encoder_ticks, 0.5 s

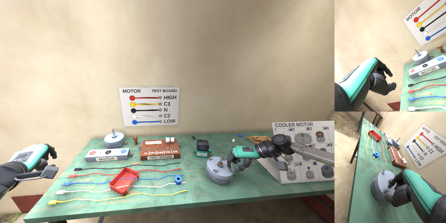R joints 89 72 -100 79 136 -50 -75, 534 -366 912, 12 11 -99, 52 84 16, 9, tips 15 30 124, 15 63 125, 6 44 74, -10 41 66, -21 39 60. L joints -4 49 13 130 12 -58 43, 516 378 1030, 55 14 -82, -79 -21 -57, 9, tips 15 -29 125, 15 -63 125, 6 -44 74, -10 -40 66, -21 -39 60. Torso joints 275. Base. Camera 136 -9 1367, 93 -9 -37, -9 -100 1
3060,2872,915,2947,3599,1482,1197,9,15,30,124,15,63,125,6,44,74,-10,41,66,-21,39,60,2003,2610,2194,3531,2187,1388,2539,9,15,-29,125,15,-63,125,6,-44,74,-10,-40,66,-21,-39,60,275,0,0,2048

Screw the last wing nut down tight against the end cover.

3071,2862,879,2940,3624,1500,1174,9,15,30,125,15,63,126,6,43,74,-10,41,66,-21,39,60,2002,2610,2193,3530,2185,1389,2539,9,15,-29,125,15,-63,125,6,-43,74,-10,-40,66,-21,-39,60,275,0,0,2048
